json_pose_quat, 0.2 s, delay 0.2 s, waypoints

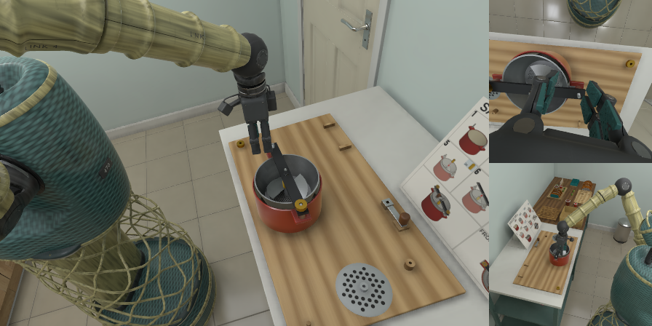R 636 67 214, 1 -1 -100, -17 99 -1, 52. Camera 757 -513 747, -21 67 -72, 98 13 -16
{"arm": {"position": [0.636, 0.067, 0.214], "rotation": [0.003, -0.085, 0.996, -0.005], "gripper": 0.052}}

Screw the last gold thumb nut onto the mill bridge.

{"arm": {"position": [0.610, 0.116, 0.201], "rotation": [0.001, -0.261, 0.965, 0.000]}}
